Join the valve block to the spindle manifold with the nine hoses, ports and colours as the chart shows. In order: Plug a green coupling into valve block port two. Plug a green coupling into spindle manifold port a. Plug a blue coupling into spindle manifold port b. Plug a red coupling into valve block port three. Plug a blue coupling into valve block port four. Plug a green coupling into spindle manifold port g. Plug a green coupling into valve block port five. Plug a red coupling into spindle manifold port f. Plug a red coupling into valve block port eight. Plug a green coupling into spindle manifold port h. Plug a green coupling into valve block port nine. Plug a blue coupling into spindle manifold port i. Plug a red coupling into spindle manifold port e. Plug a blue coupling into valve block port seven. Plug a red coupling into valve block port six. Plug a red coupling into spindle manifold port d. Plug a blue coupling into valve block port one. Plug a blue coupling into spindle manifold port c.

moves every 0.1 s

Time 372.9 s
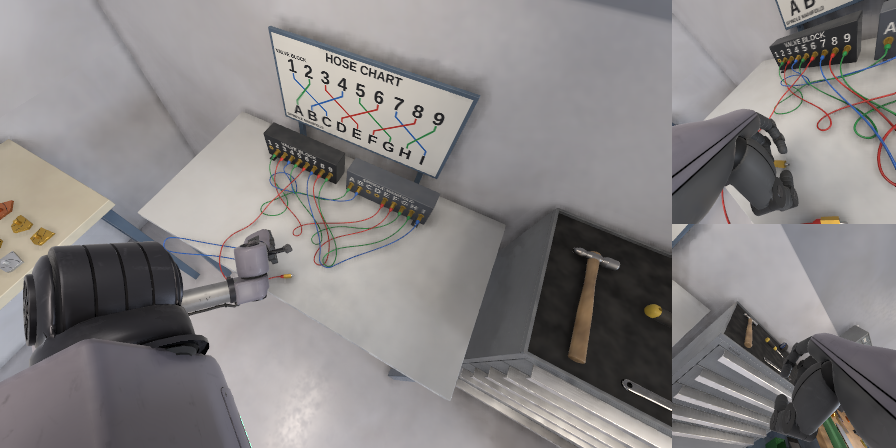C562 R595650199549587511564455562012t516527609i523566610m505544574r489540566l473537559e492646137 L453704334515599499540493409011t516472608i523434610m505457574r489460566l473462559e389631268 E559562

hold
hold
L500500494501504500500
L500501486502508501500
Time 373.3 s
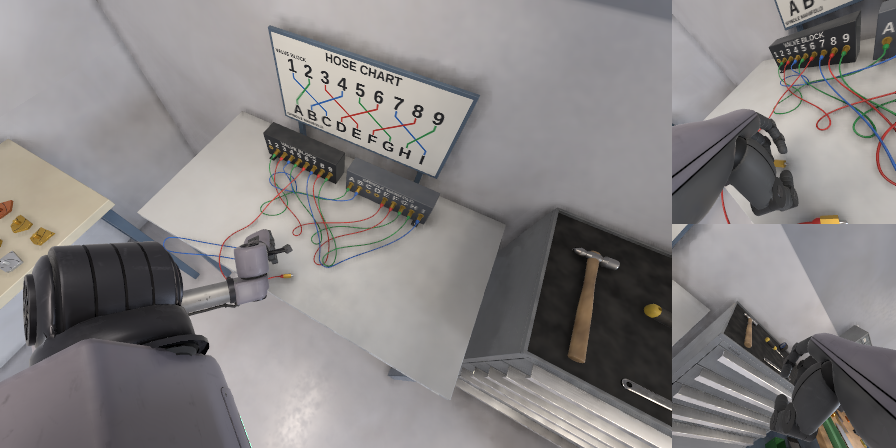C562 R595650199549587511564455562012t516527609i523566610m505544574r489540566l473537559e492646137 L453704333515599499540493408011t516472608i523434610m505457574r489460566l473462559e389631267 E559562

L498503474503514501500
L498505467504519502500
L498508469504519502500
L499511477503516501500
